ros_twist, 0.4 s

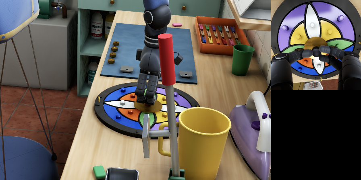R 730 -394 879, -1 0 -100, -8 -100 0, 18, tips 0 -21 157, 15 19 159, -15 20 159. Base. Camera 869 -1579 1522, -14 88 -46, 98 19 7

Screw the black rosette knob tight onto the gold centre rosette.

twist: {linear: {x: 0.000, y: -0.002, z: -0.001}, angular: {x: -0.01, y: 0.00, z: -1.79}}
gripper: {position: 0.004}
thumb: {thumb_x: 0.000, thumb_y: -0.003, thumb_z: 0.001}
index: {index_x: 0.000, index_y: 0.000, index_z: 0.000}
middle: {middle_x: 0.000, middle_y: 0.003, middle_z: 0.002}
cmd_vel: {linear: {x: 0.000, y: 0.000}, angular: {z: 0.000}}
